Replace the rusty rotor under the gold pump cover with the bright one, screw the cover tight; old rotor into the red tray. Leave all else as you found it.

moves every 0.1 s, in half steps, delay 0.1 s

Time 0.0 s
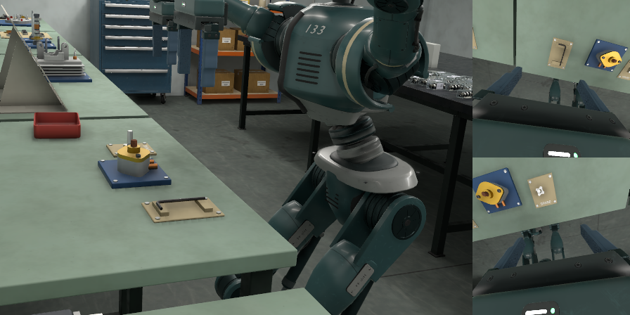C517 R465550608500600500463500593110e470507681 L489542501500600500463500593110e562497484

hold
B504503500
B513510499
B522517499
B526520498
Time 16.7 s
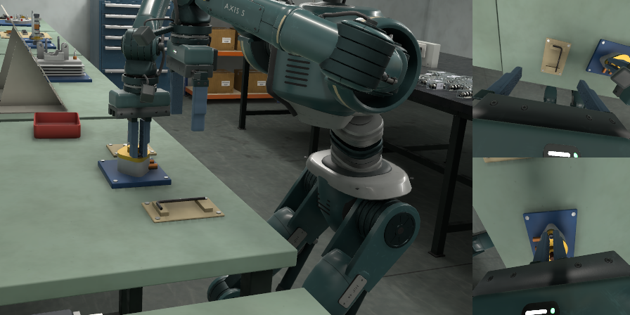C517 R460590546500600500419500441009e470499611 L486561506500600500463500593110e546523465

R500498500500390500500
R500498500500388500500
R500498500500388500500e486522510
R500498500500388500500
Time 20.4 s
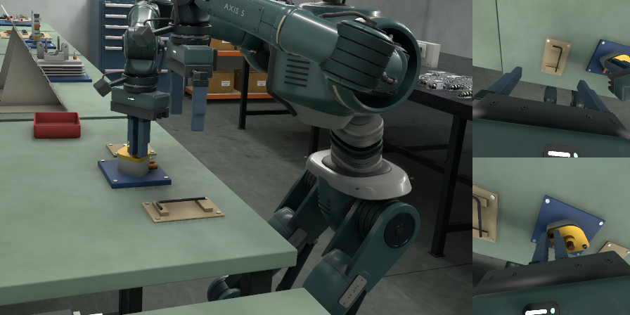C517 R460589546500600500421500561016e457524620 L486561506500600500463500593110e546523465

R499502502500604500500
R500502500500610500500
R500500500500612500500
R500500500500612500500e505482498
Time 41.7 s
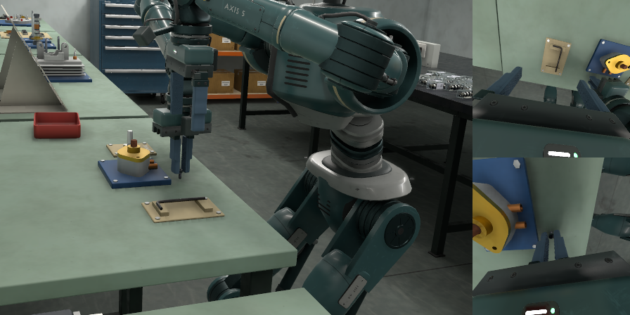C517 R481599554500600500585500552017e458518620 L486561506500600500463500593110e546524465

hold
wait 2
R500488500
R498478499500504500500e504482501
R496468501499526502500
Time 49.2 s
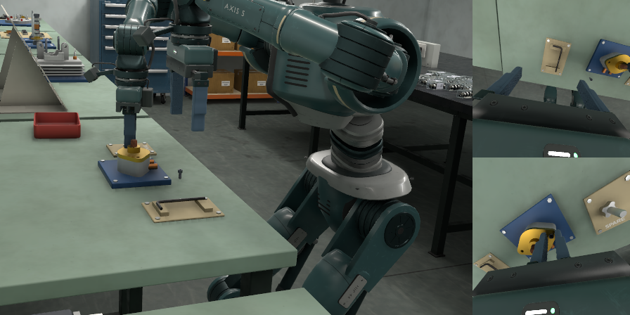C517 R453590564500600500505500600016e455519637 L486561506500600500463500593110e546523465

R500500500500610500500e505482498
R500500500500612500500
R500498500500612500500
R500500500500612500500
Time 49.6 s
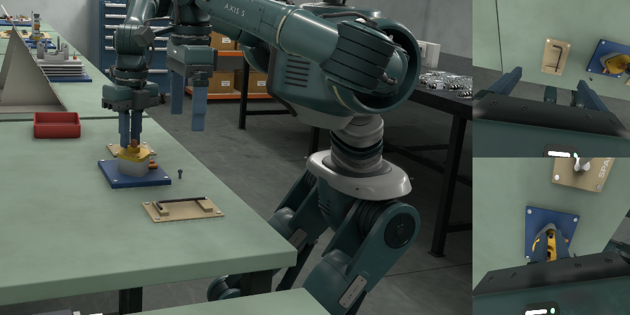C517 R453590564500600500584500555016e456515636 L486561506500600500463500593110e546523465

R500500500500610500500
R500500500499610502500e508476494
R498500499499612502500
R500500500500612500500
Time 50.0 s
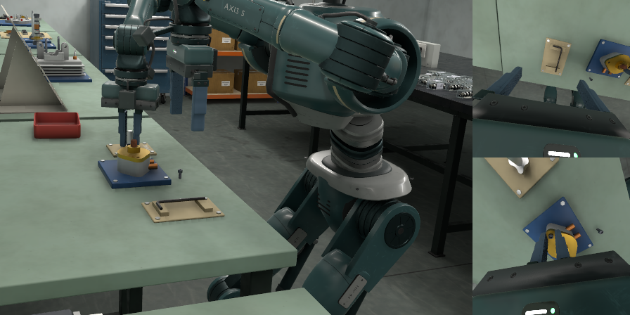C517 R453590564500600500597500475016e457511635 L486561506500600500463500593110e546523465

R500500500500612500500
R500500500500610500500
R500500500500610500500e512474491
R500500500500612500500
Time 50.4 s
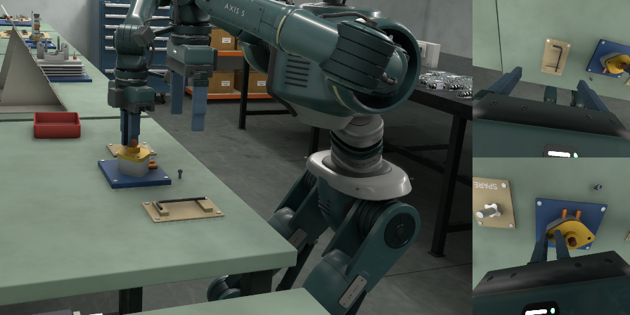C517 R453590564500600500547500412016e459507633 L486561506500600500463500593110e546523465

R500498500499610502500
R500500500499610502500
R500500500500612500500
R500500500498612499500
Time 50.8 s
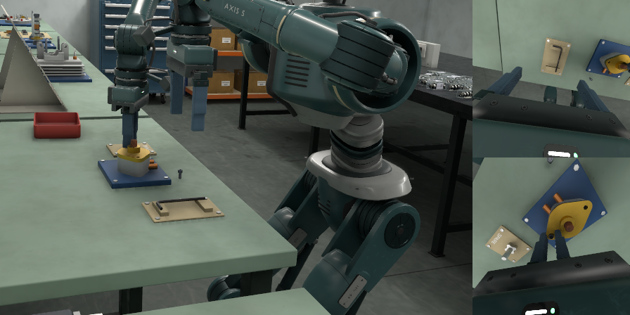C517 R453590564500600500476500403016e461503631 L486561506500600500463500593110e546523465

R500500500500610500500e519472483
R500500500500608500500
R500498500500598500500
R500500500500574500484
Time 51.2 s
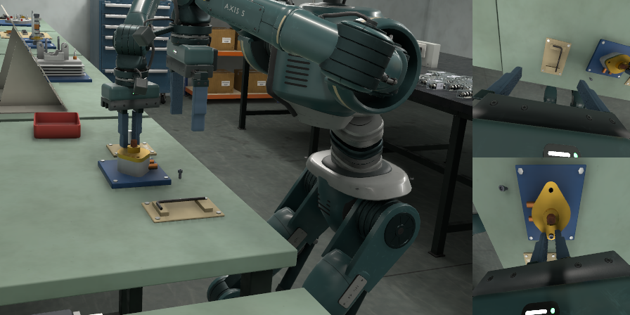C517 R453590564500600500413500451016e465497628 L486561506500600500463500593110e546523465

R500500500500514500500
R500500500500452500500
R500500500500414500500
R502500501500396500500
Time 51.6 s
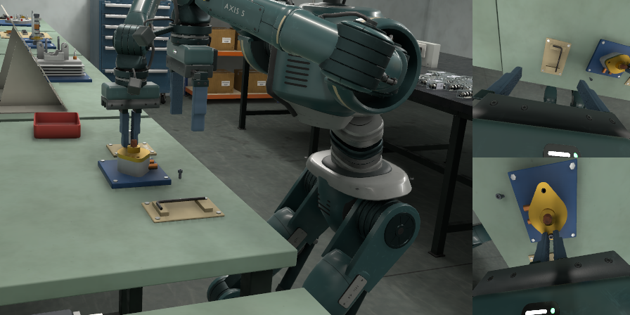C517 R453590564500600500415500448009e465497627 L486561506500600500463500593110e546523465

R502500501500390500500
R502500501501388498500
R502500501501388498500
R502500501500388500500
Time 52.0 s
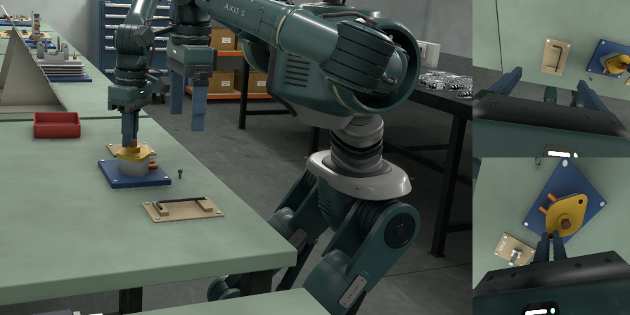C517 R453590564500600500480500402009e461502631 L486561506500600500463500593110e546523465

R502500501500388500500e490518509
R502500501500390500500
R502500501501390498500
R502500501503388499500
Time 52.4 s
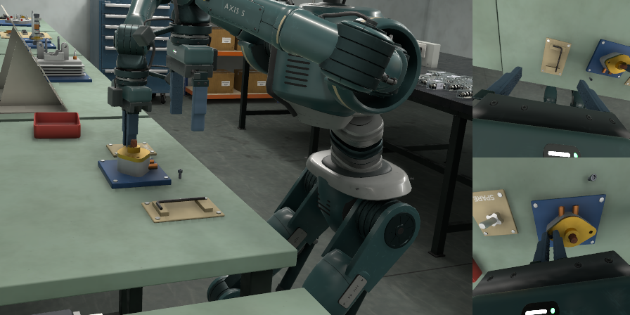C517 R453590564499600499559500419009e459507633 L486561506500600500463500593110e546523465

R502500501500388500500
R502500501500390500500e494516506
R502500501500390500500
R502500501501388498500
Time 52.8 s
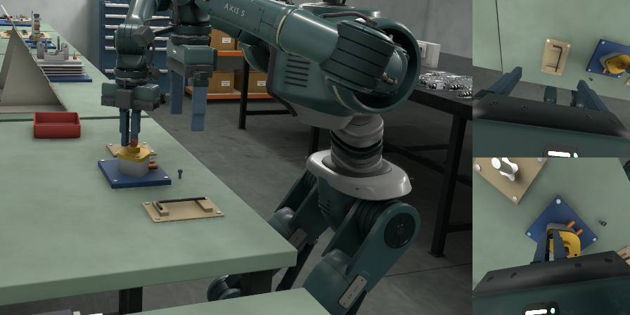C517 R453590564500600500599500489009e457512635 L486561506500600500463500593110e546523465

R502500501501388498500
R502500501500388500500e497512503
R502500501500390500500
R502500501502390501500
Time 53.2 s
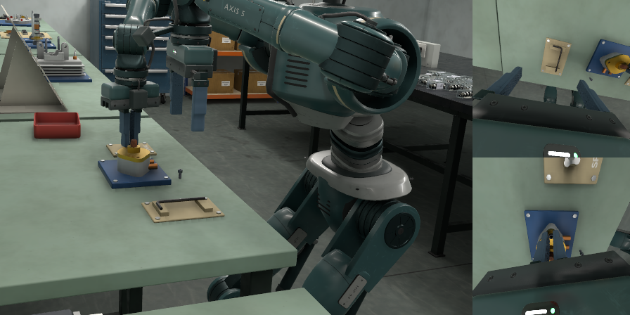C517 R453590564500600499567501574009e455516637 L486561506500600500463500593110e546524465

R502500501502390501500
R502500501501388498500
R502500501501388498500e497510501
R502500501503388499500
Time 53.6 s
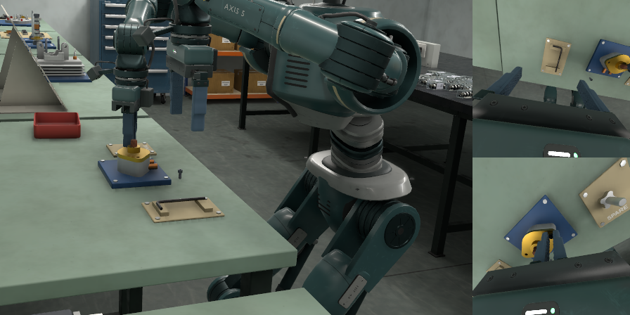C517 R453590564500600500501500600009e455519637 L486561506500600500463500593110e546524465

R502500501502388501500
R502500501500392500500
R502500501501402498500
R502500501501422498500e499502502
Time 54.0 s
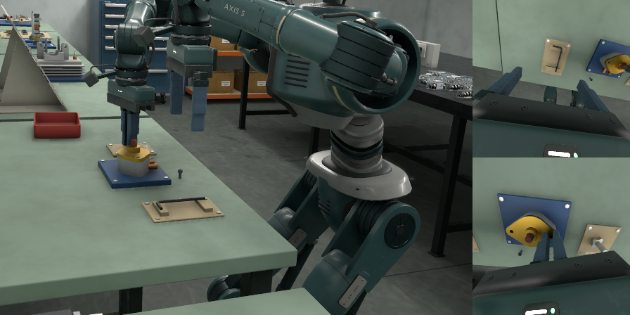C517 R453590564500600500428500569009e454522637 L486561506500600500463500593110e546524465

R502500501500454500500
hold
hold
hold
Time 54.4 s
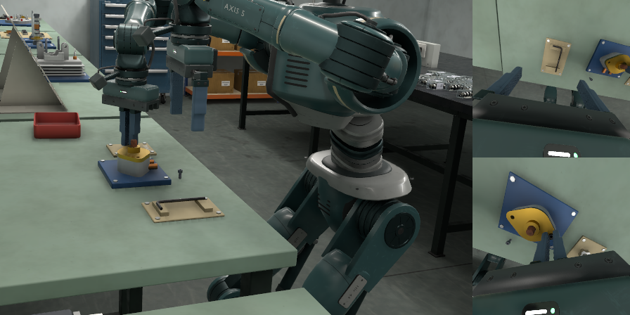C517 R453590564500600500411500546009e454522638 L486561506500600500463500593110e546523465

R502500501500532500510
R502500501500568500507
R502500501500592500500
R500500500500604500500
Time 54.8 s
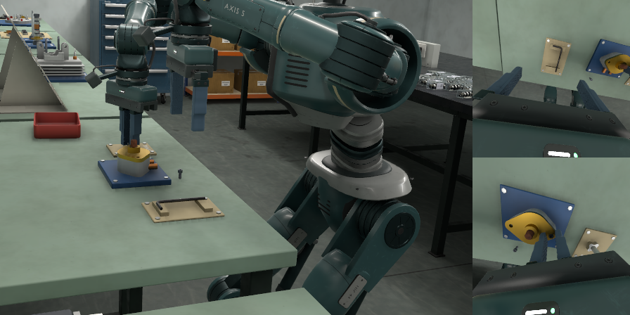C517 R453590564500600500430500572016e454522638 L486561506500600500463500593110e546523465

R500500500500610500500e503486497
R500500500498612499500
R498498499498612499500
R500500500500612500500e504484495
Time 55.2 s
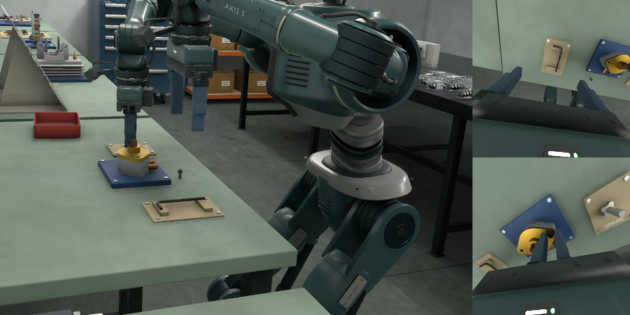C517 R454590564500600500505500600016e454519637 L486561506500600500463500593110e546523465

R500500500500612500500
R500500500500610500500
R500500500500610500500e506482496
R500500500500612500500
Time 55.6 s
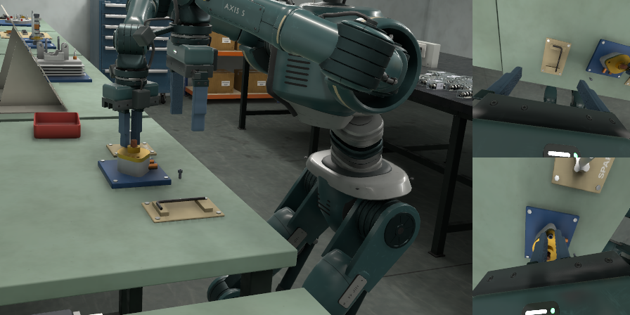C517 R453590564500600500577500564016e455517637 L486561506500600500463500593110e546523465

R501498498499612502500
R500500500500612500500
R498500499498612499500e508478496
R498500499498612499500
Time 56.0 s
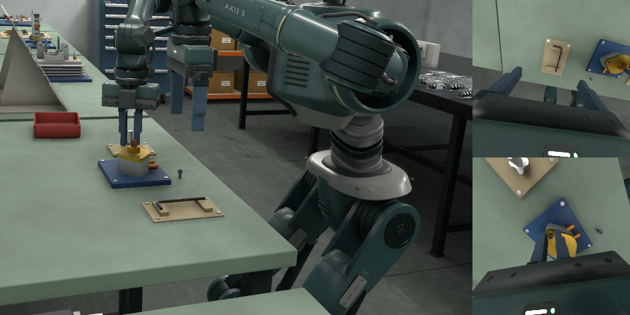C517 R453590564500600500599500485016e456513635 L486561506500600500463500593110e546523465

R500500500499610502500
R502500501500610500500
R500500500500610500500
R500500500500610500500
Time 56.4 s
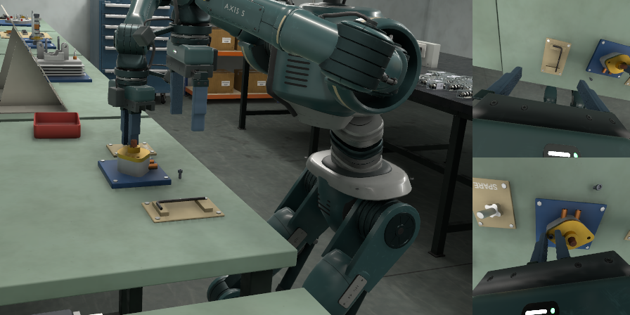C517 R453590564500600499556500417016e458508634 L486561506500600500463500593110e546523465

R500500500500612500500e513474488
R500500500500612500500
R500500500500610500500
R500500500500610500500
